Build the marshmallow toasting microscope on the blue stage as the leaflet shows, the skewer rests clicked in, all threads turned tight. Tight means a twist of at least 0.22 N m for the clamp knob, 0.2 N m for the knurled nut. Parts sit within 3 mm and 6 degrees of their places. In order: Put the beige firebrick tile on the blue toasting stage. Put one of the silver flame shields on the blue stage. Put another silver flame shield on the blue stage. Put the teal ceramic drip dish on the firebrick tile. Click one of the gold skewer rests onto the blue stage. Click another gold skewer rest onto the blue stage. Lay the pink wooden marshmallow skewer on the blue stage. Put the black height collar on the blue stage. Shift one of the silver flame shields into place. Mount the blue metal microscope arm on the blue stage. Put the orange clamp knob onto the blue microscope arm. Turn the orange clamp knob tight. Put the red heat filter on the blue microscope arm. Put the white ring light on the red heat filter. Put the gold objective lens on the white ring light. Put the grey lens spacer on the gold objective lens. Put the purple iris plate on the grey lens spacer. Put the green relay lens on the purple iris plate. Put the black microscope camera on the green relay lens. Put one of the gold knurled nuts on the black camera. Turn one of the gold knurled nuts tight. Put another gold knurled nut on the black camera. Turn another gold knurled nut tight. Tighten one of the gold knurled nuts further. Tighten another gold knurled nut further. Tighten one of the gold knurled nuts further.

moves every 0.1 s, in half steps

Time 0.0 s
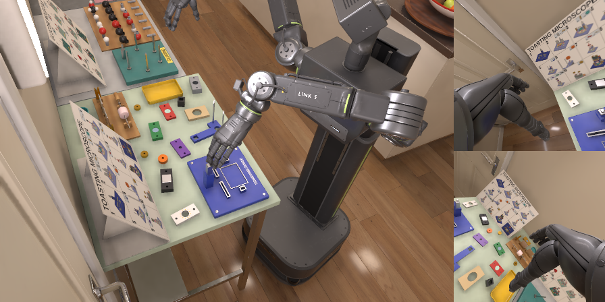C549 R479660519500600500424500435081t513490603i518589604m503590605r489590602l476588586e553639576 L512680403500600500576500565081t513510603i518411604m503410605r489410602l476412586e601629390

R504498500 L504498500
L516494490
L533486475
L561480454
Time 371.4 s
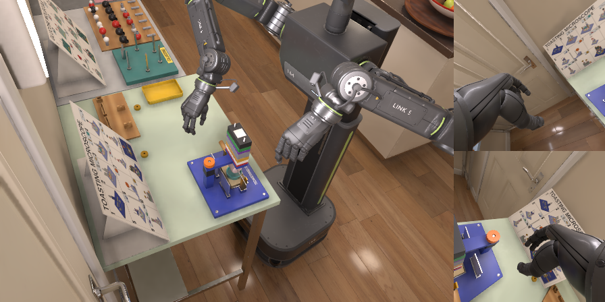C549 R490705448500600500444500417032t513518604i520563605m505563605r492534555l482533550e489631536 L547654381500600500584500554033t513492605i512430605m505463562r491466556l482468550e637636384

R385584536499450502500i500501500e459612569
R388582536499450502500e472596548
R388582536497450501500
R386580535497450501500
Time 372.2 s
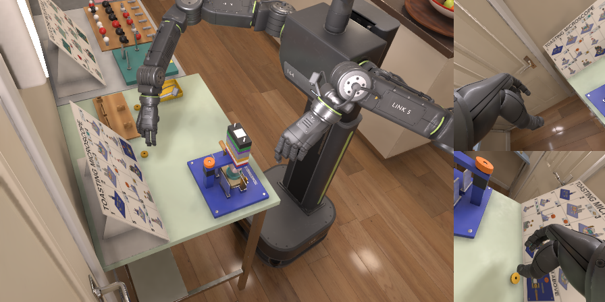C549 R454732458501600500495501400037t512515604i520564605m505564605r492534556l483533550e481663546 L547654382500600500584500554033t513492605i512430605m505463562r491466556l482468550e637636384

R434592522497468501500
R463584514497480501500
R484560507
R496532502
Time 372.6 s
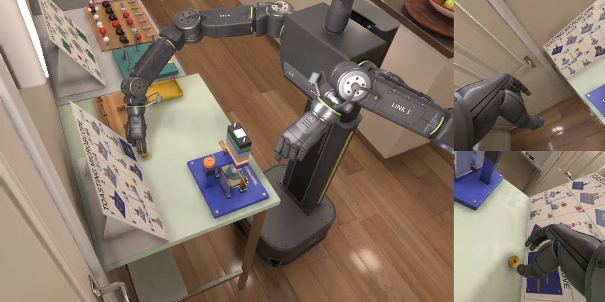C549 R445745461501600499509499400037t512515604i520564605m505564605r492534556l483533550e482677540 L547654382500600500584500554033t513492605i512430605m505463562r491466556l482467550e637636384

hold
hold
hold
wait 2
R503498499
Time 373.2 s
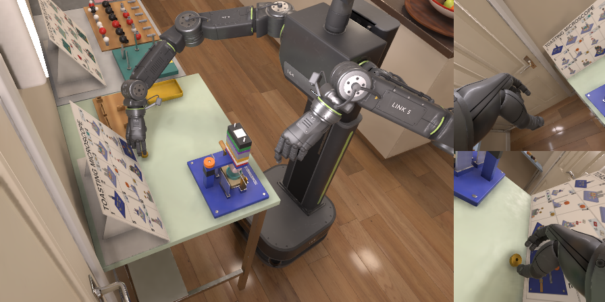C549 R445747461500600499510499400037t512515604i520564605m505564605r492534556l483533550e482678539 L547654382500600500584500554033t513492605i512430605m505463562r491466556l482467550e637636384

hold
hold
hold
R503516502
R504532505502500501500
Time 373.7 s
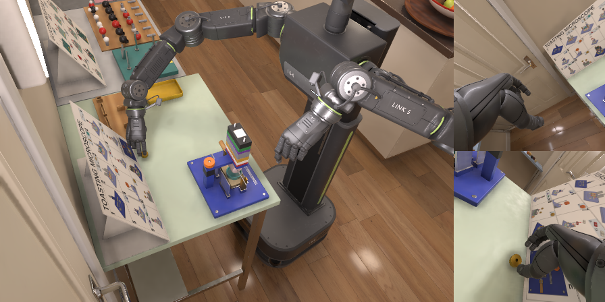C549 R445747461500600499510499400037t512515604i520564605m505564605r492534556l483533550e483678539 L547654382500600500584500554033t513492605i512430605m505463562r491466556l482467550e637636384

R504546505e505522482
R502546504
R502534504
hold
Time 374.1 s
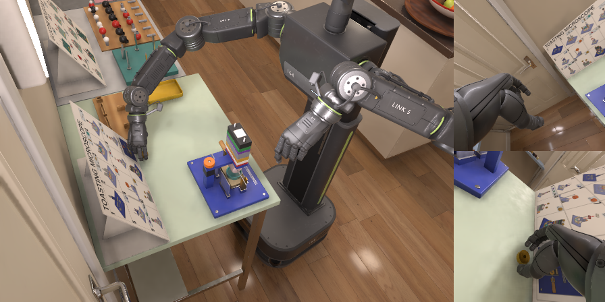C549 R445754461500600500510500400037t512515604i520564605m505564605r492534556l483533550e483682537 L547654382500600500584500554033t513492605i512430605m505463562r491466556l482467550e637636384

hold
hold
R502500501
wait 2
Rt501503500i500497500m500497500
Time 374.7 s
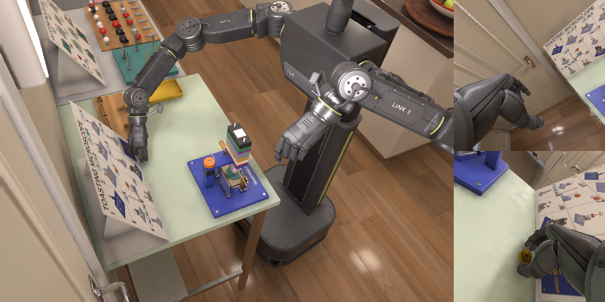C549 R445756461500600500510500400037t512515604i520564605m505564605r492534556l483533550e483682537 L547654382500600500584500554033t513492605i512430605m505463562r491466556l482468550e637636384

Rt501505500i500495500m500495500
Ri500495500m500495500
Rt500504500i500495500m500494500
Rt500503500i500495500m500494500
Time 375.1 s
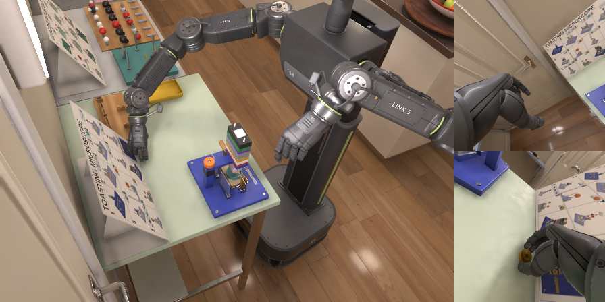C549 R445756461500600500510500400026t513519604i520558605m505558606r492534556l483533550e483682537 L547654382500600500584500554033t513492605i512430605m505463562r491466556l482467550e637636384

Rt500503500i500495500m500494500
Rt500503500i500495500m500494500
Rt500499500i500495500m500500499
Rt500504499i500498499m500498498r500500499
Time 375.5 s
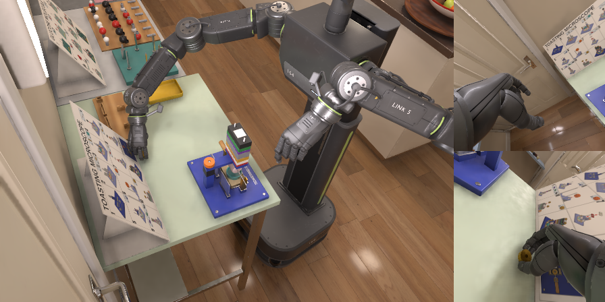C549 R445755461500600500510500400021t513519605i520554606m505554606r492534556l483533550e483682537 L547654382500600500584500554033t513492605i512430605m505463562r491466556l482467550e637636384

Rt501512497i499497498m500495497r500500498l500500499
R501494503t501515497i499496499m500493498r500500497l500500498
R502472501t501513497i499495499
R507444500500496500500r500500498l500500498
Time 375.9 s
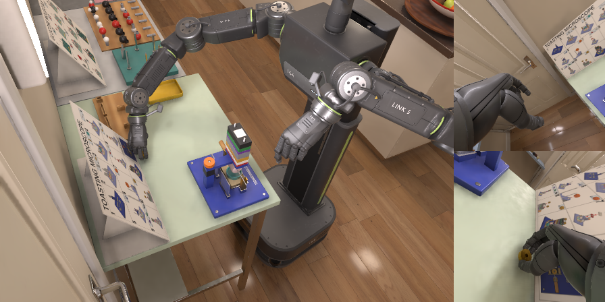C549 R445755461500600500510500400019t513522604i520554606m505554605r492534553l482533548e483682537 L547654382500600500584500554033t513492605i512430605m505463562r491466556l482468550e637636384

R531420491500486500500i499494498r500500498l501500498
R558408482500472500500m500493497r500500498
R583406474500462500500t500513497i499493498m500492497r500500498l500500498e493448512
R596408468501454498500t500515496r500500498l500500498e493450496
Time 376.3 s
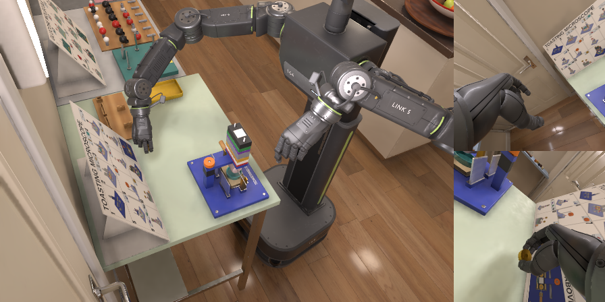C549 R452742459499600500521500402019t513522604i520554605m505553605r492534551l483533546e482674541 L547654382500600500584500554033t513492605i512430605m505463562r491466556l482468550e637636384

R601410467501452498500t501516495i499492497m500491496r500500498e495454490
R604412466501450498500r500500498l500501498e499458487
R604410466501450498500r500501498e498460477
R604410466499450497500e499464471
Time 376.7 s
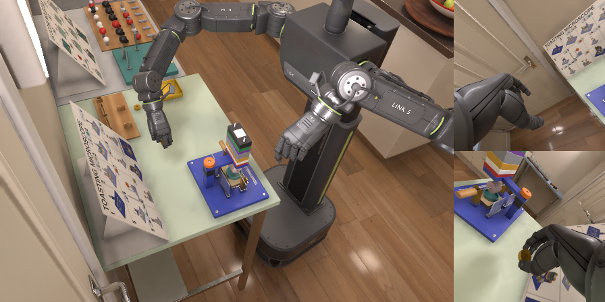C549 R467728453499600500546501411018t513522604i520553605m506553605r492534548l482534544e481667540 L547654382500600500584500554033t513492605i512430605m505463562r491466556l482468550e637636384

R606412467501450498500e501466465
R605412464501448498500e504464460
R605410464500448500500e505462454
R605412464500448500500r500501499l500501499e507464443
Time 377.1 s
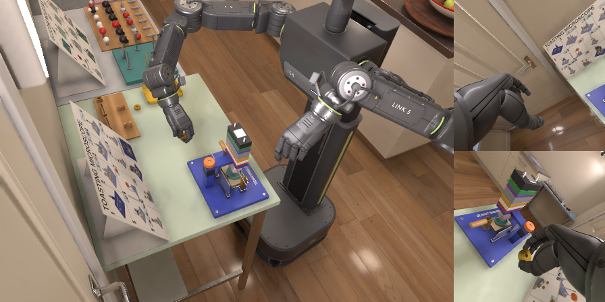C549 R484714447499600500568501427018t513522604i520553605m506553605r492534548l482534543e482661534 L547654382500600500584500554033t513492605i512430605m505463562r491466556l482467550e637636384

R604412466501450498500e511464438
R604410466501450498500e514464433
R604410466499450497500e518462431
R604412466499450497500
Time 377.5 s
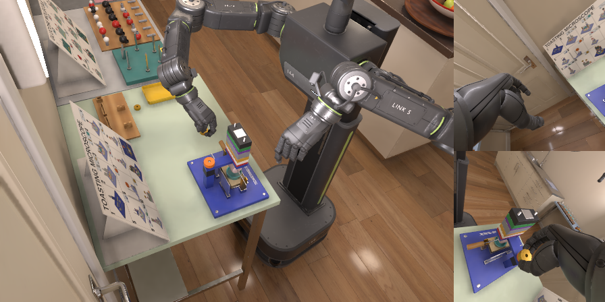C549 R500700441499600500585501448018t513522604i520553605m506553605r492535547l482535542e483655525 L547654382500600500584500554033t513492605i512430605m505463562r491466556l482467550e637636384

R604412466500450500500e530452422
R603414468500450500500e538444417
R603412468500452500500e545440417
R600420468501454498500e554434418
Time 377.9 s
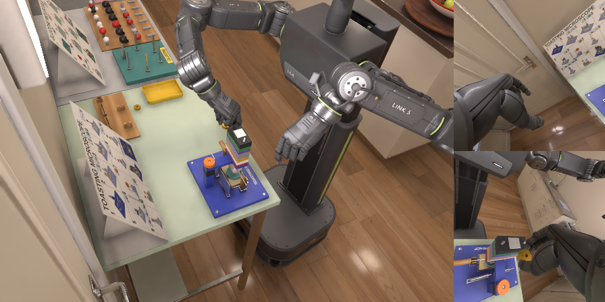C549 R516686435499600500596501473018t513522604i520553605m506553605r492535547l482535542e489646513 L547654381500600500584500554033t513492605i512430605m505463562r491466556l482467550e637636384

R583464477501462498500e543458435
R559514485500472500500e527488453
R532556494e508518472
R514568500498492499500e498532485
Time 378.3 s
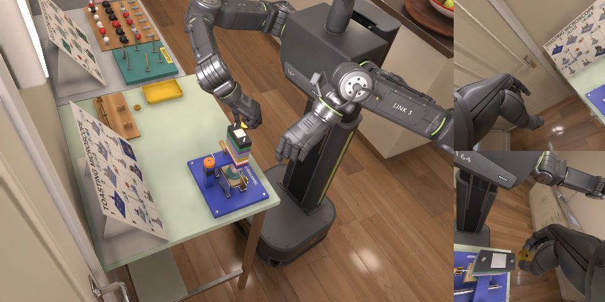C549 R527685432499600501600501491018t513522604i520553605m506553605r492535547l482535542e494642504 L547654381500600500584500554033t513492605i512430605m505463562r491466556l482467550e637636384

R503554502e496526491
hold
hold
hold
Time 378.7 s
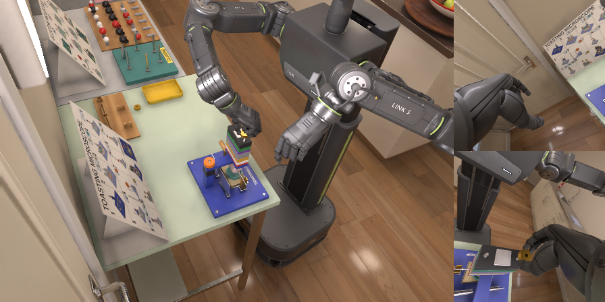C549 R527692431500600500600500492018t513522604i520553605m506553605r492535547l482535542e493645503 L547654381500600500584500554033t513492605i512430605m505463562r491466556l482468550e637636384

hold
hold
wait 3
R500500504
hold
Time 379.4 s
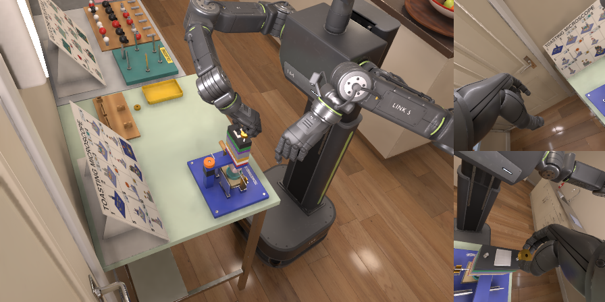C549 R527692431500600500600500492018t513522604i520553605m506553605r492535547l482535542e493645503 L547654381500600500584500554033t513492605i512430605m505463562r491466556l482467550e637636384

R498500506
hold
hold
hold
R503506502
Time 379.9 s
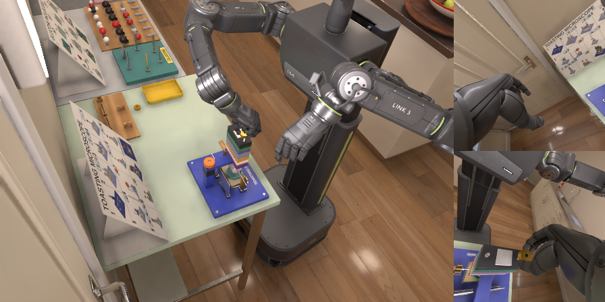C549 R527692432500600500600500492018t513522604i520553605m506553605r492535547l482535542e493645504 L547654381500600500584500554033t513492605i512430605m505463562r491466556l482467550e637636384

R503512502498502499500t501517495i499494498m499491496r499501500
R503518502
R501518503
R501516503
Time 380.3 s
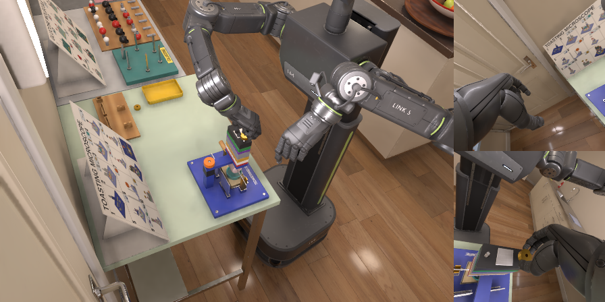C549 R528694432500600500600500491018t513522604i520553605m505553605r491536547l482535542e492646504 L547654381500600500584500554033t513492605i512430605m505463562r491466556l482467550e637636384

R501514503
R502510504
hold
hold
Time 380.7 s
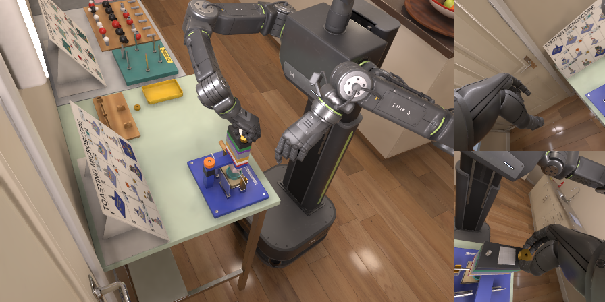C549 R528696432500600500600500491018t514522604i520554605m505553605r491536547l482535542e492648504 L547654381500600500584500554033t513492605i512430605m505463562r491466556l482467550e637636384

hold
hold
Rt500515496e496522500
Re492542497
Ri499494499m500492497e490560496
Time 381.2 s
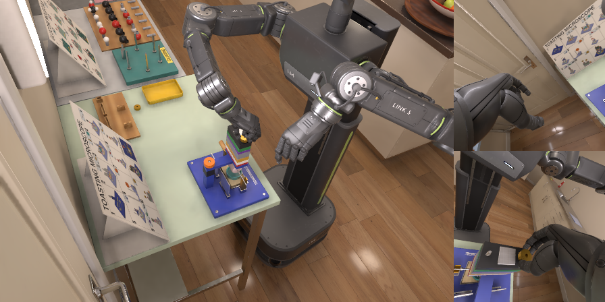C549 R528696432500600500600500491018t513522604i520553605m505553605r491536547l482535542e492650504 L547654381500600500584500554033t513492605i512430605m505463562r491466556l482467550e637636384

Rt500515496i499495499e493556496
R498498503
R497496505502516501500t500514496e495506508
R498496503502552501500
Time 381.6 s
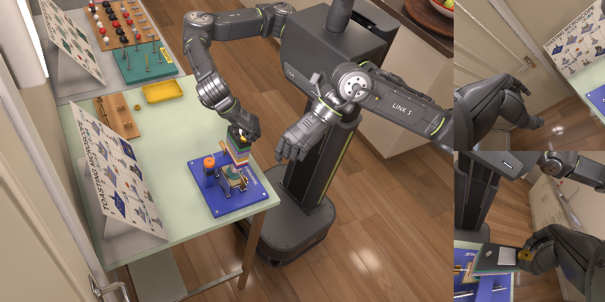C549 R528696432500600500599500487019t513522604i520554605m505553605r491536547l482535542e491656504 L547654381500600500584500554033t513492605i512430605m505463562r491466556l482467550e637636384

R497498505502590501500e475466567
R497498505500616500500
R498498506498628499500
R500498504498630499500e504398564
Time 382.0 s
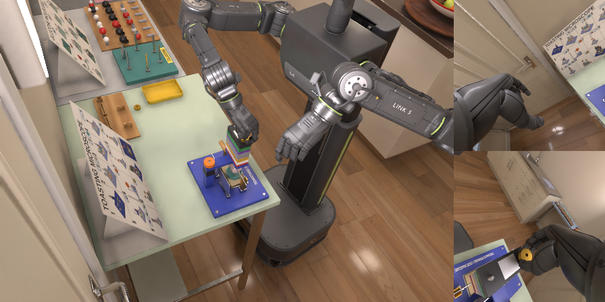C549 R527696432499600501574502433019t513523604i521554605m505554605r491536547l482535542e487650514 L547654382500600500584500554033t513492605i512430605m505463562r491466556l482468550e637636384

R500498504497630498500
R500496504497630498500
R501496506497630498500
R501498506498630499500
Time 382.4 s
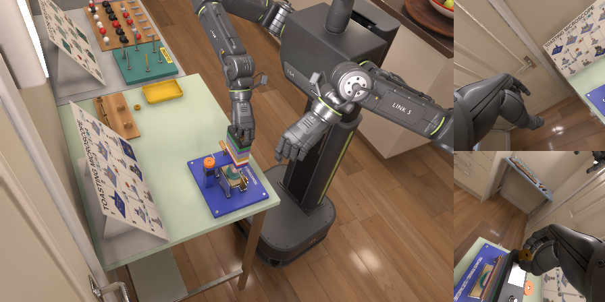C549 R527696432500600502512502401019t513523604i521554605m505554605r491536547l482535542e494628519 L547654381500600500584500554033t513492605i512430605m505463562r491466556l482467550e637636384

R500498504497632501500e570422457
R500498504497632501500e556460441
R500496504496632502500
R500496504498632503500
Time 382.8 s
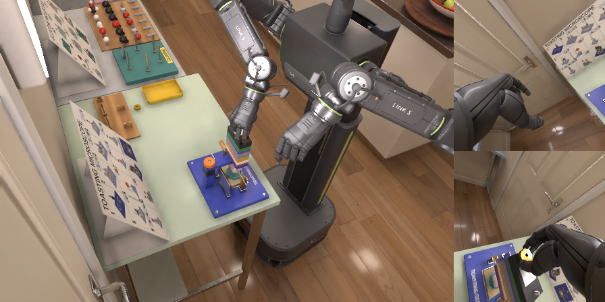C549 R527696432501600501444502417019t513523604i521554605m505554605r491536547l482535542e503618511 L547654381500600500584500554033t513492605i512430605m505463562r491466556l482467550e637636384

R500496504498632503500t502512497i498493498e579482412
R500498504500634504500e561508411
R501496506501618503500
R501498506501580503500
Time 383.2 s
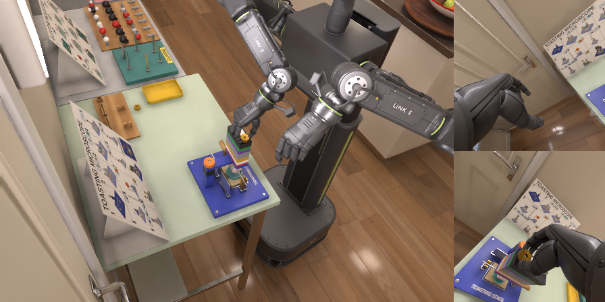C549 R527696432501600500404501471019t513522604i520554605m505553605r491536547l482535542e513618498 L547654381500600500584500554033t513492605i512430605m505463562r491466556l482467550e637636384

hold
hold
R502496504500506500500
hold
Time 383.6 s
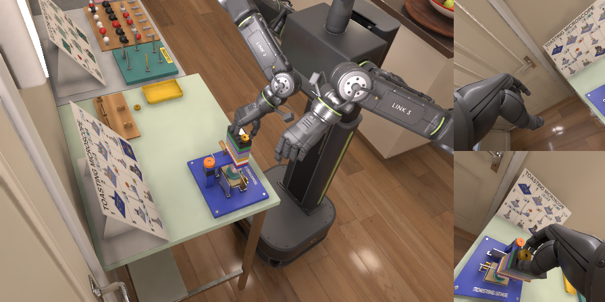C549 R527696432500600500402500482019t514522604i520554605m505553605r491536547l482535542e515619495 L547654381500600500584500554033t513492605i512430605m505463562r491466556l482468550e637636384

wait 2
R502498504t500508498i499496499m500495498
R502500504500492500500t500501500i500499500m500499500
R501500503500456500500t500499500i500501500m500501500e485494524
R501500503500416500500t500498500i500501500m500501500e468486551
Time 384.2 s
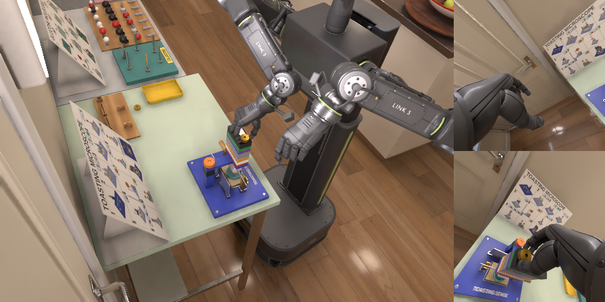C549 R527696432500600500403500477021t514521605i520555606m505554606r491536547l482535542e515619496 L547654381500600500584500554033t513492605i512430605m505463562r491466556l482467550e637636384

R501500503500384500500t500498500i500502500m500502500
R501498506498370499500t500497500i500503500m500502500e431506584
R501498506498364499500t500496500i500504500m500504500
R501498506498364499500t500498500r500500501l500500501
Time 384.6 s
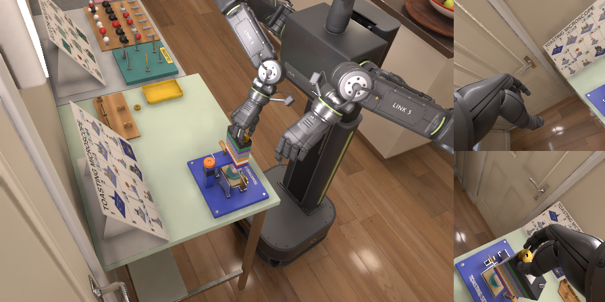C549 R527696432500600501437501422027t514518604i520558605m505557606r491536547l482535542e505618507 L547654382500600500584500554033t513492605i512430605m505463562r491466556l482467550e637636384

R501498506498362499500t499500500i500502500m500503500r500498503l500499503e428548577
R500498504498362499500r501497503l501497503
R499498502497364498500i500501500r501498504l500499503
R498496499495366497500r500500505
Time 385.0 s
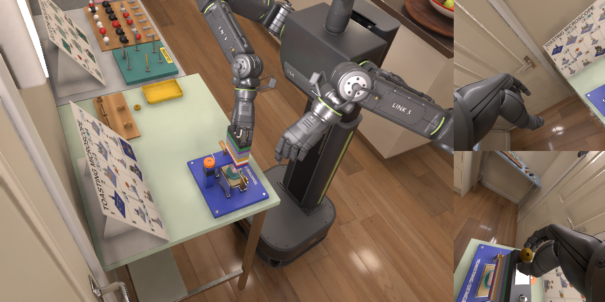C549 R528697432499600503507503400030t513518604i520560605m505560606r492533551l482533546e495627518 L547654382500600500584500554033t513492605i512430605m505463562r491466556l482467550e637636384

R496498500495366497500l500500501
R497498501496364495500r500500502l500500501
R498498503499362494500r500500502l500500501e483616452
R502498504499366494500r500500501l500500501e506582430
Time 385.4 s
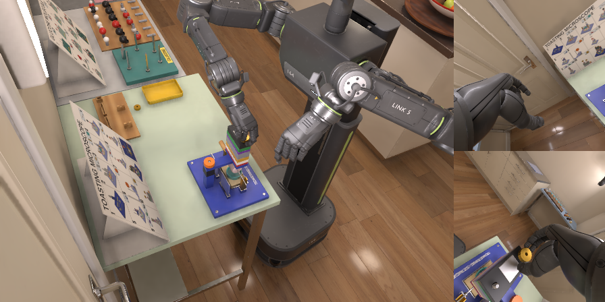C549 R527697432498600501572502430030t513518604i520561606m505560606r492534555l481533547e487647516 L547654382500600500584500554033t513492605i512430605m505463562r491466556l482467550e637636384

R505498503499398494500l501500501
R505498503499438494500l501500501
Rl500500501
Rl500500501
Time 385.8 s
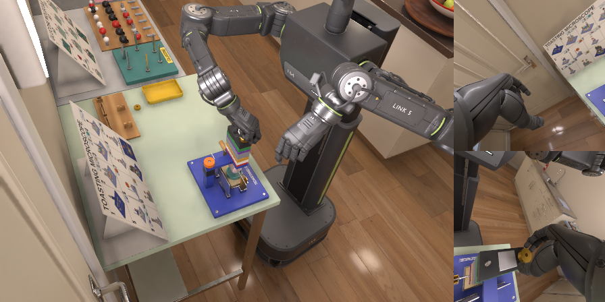C549 R527696432500600500595500468030t513518604i520561606m505560606r492534555l482533548e488654509 L547654381500600500584500554033t513492605i512430605m505463562r491466556l482467550e637636384

Rl500500501
hold
Rt500502500i500497500m500497500l500499501
Rt500505500i500494500m500494500
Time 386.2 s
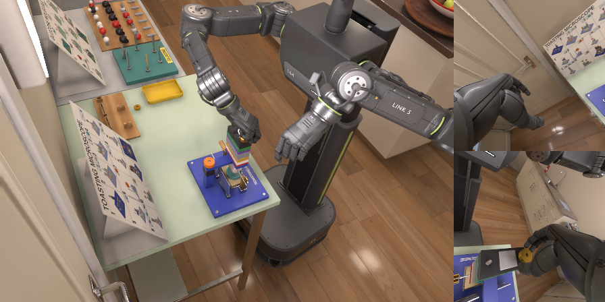C549 R527696432501600500595500469029t513518604i520560606m505560606r492534555l482533549e489654508 L547654382500600500584500554033t513492605i512430605m505463562r491466556l482467550e637636384

R501498503500502500500
Rt500505500i500494500m500494500
Rt499500500i500498500m500498499
R500500504500502500500t500505499i499496499m500496498
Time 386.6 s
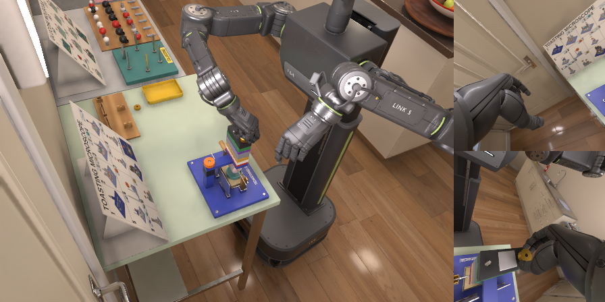C549 R527696432501600500595500468021t513521605i520555606m505555606r492534555l482532550e489654509 L547654381500600500584500554033t513492605i512430605m505463562r491466556l482467550e637636384

R500500504500508500500t501511497i499494498m500494497r500500498l501501498
R500500504499540502500t502515495i499492497m500492496e492480528
R500500504499580502500m500492497r500500497
R500498504499612502500t502515496i499492498m499492497l500500498e495422565
